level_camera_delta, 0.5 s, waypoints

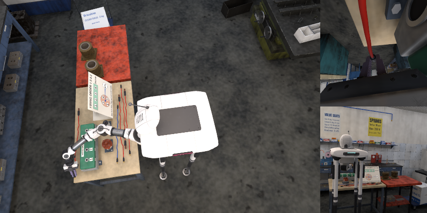R -811 1940 241, 12 75 -65, 96 8 26, 15. Base. Camera 2018, -3 91 42, 100 3 0

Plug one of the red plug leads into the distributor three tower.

R517313547517500552485 B500500500
